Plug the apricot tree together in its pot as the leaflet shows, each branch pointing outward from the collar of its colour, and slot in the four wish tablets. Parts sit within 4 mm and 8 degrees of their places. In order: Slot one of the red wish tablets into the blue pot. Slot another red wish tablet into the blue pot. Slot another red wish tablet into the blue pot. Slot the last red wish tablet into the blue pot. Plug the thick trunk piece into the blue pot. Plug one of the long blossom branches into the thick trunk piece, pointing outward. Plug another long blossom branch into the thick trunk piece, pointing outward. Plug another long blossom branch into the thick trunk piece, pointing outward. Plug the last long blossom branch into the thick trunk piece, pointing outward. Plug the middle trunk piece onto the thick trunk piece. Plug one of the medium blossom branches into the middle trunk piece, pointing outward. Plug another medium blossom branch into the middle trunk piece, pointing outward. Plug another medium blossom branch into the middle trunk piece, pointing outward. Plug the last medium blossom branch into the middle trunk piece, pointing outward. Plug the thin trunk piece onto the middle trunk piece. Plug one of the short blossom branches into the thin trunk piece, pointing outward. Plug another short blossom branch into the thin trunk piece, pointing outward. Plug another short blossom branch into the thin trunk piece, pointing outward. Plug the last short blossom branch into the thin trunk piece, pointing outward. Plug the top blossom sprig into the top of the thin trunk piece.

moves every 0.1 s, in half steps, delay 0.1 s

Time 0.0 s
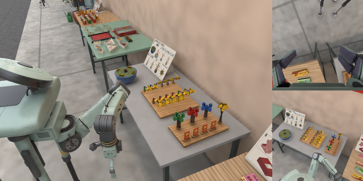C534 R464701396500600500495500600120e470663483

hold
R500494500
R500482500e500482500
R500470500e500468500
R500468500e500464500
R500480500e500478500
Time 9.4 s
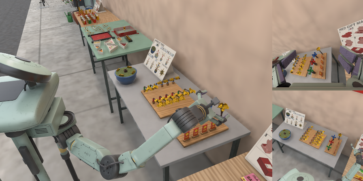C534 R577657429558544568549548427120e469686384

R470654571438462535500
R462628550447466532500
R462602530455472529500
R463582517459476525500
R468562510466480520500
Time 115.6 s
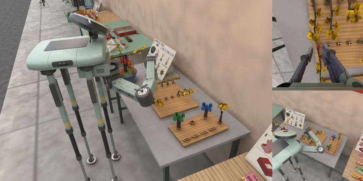C534 R518738587499600504596500529030e499693497

R503530491
hold
R500502500
hold
R500500500
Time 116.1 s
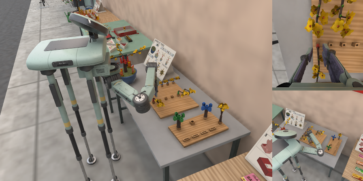C534 R519743585499600503594500534030e498695497

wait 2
R500512500
R500524500
R500542500501500499500
R500552500
R500546500
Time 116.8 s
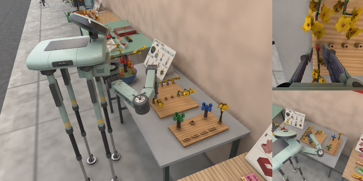C534 R519751585499600504594499534030e497699496

R500528500
R500514500
hold
hold
R500500500500500500470
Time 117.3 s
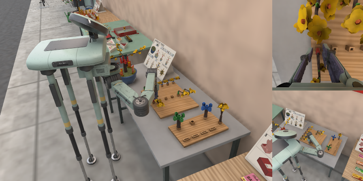C534 R519755585499600504594499534030e497701496

hold
hold
hold
hold
hold
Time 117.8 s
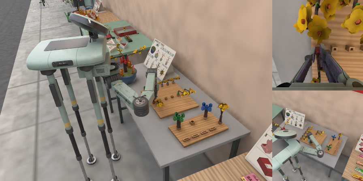C534 R519755585499600504594499534012e497701496

hold
hold
hold
hold
R500490500
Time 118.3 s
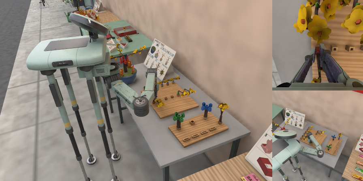C534 R519755585499600503594499534011e497701496

R500478500
R500466500
R499458499
R494442500499500501500e509472503
R487426504496502501500
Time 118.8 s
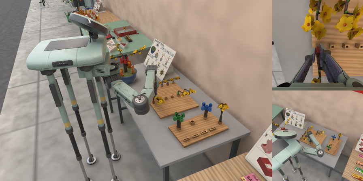C534 R519746585499600504594499534011e497696496

R473410519493502501500e530422527
R461404537490502502500e537382542
R451410564489500503500e556376569
R444424588493498504500e569396593
R442440605496496504500e582426614
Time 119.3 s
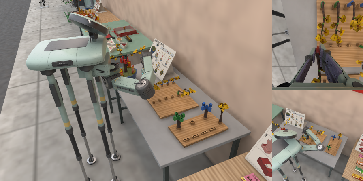C534 R508723597499600496594503534011e509671510

R443454612497496503500e579442625
R443462615e568448634
R443466618501498501500e558458641
R443468618501498501500e556484651
R443470621501498501500e547494658
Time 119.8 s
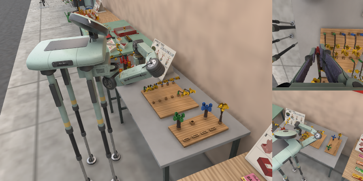C534 R494713626498600494593504536011e526659545

R440472621503498500500e535506661
R439472617e511492651
R437472615504502499500e499498650
R437472618503504497500e484494647
R436476619503504497500e469486637
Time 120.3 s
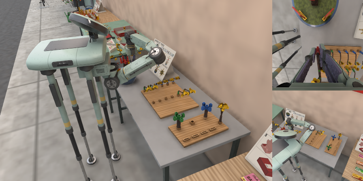C534 R478705657499600495593503536011e529658586

R437478615503504497500e460492629
R440482607503506497500e459508622
R448488592503506497500e457506601
R464500565503504497500
R479508538
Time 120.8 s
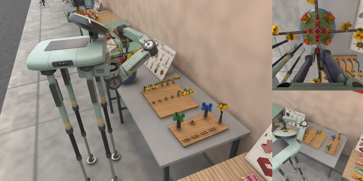C534 R465702681501600495595501532011e518657613

R493508516
hold
hold
R500502500
hold
hold
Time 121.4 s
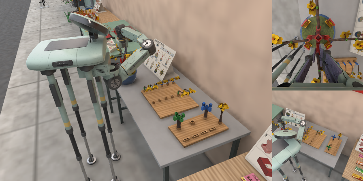C534 R464703683501600496595500532011e517658615

hold
R503500503499504501500
R506500503496504501500
R504504501496504501500
R501506501
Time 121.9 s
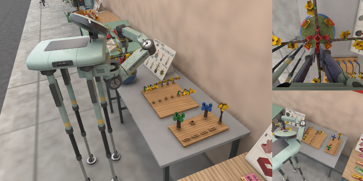C534 R464703684500600494596502530011e517658615

R500510500
R500512500
R499518499
R499522499
R501524499
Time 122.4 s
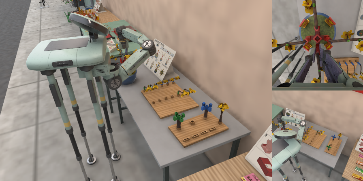C534 R464707683500600494596502529011e518659616

R501522499
R500514500
hold
hold
hold
R500504500500500500519
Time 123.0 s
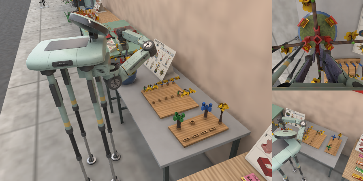C534 R464710683500600494596502529011e518660616

hold
hold
hold
hold
hold
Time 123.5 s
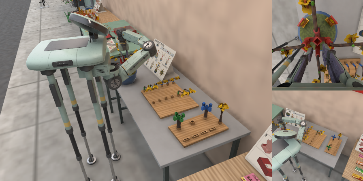C534 R464710683500600494596502529030e518661615

R501494501
R501484501
R499474501
R499464501
R506454494501498501500
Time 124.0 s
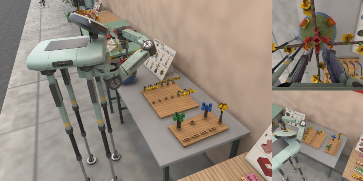C534 R464705683500600494596502529030e517659615

R515442484
R531436463501496504500
R548428440500494508500
R564434420500494508540
R573450406499494507540
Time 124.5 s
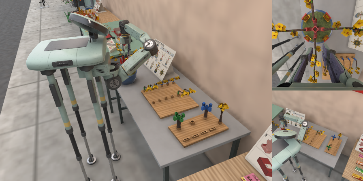C534 R474689672495600496594506533032e522655602

R578470397497494506540e543522399
R580486393496494504540e540532399
R581498392496494501540e527518381
R575506392496496501540e512506371
R574512388496496501536e496498359
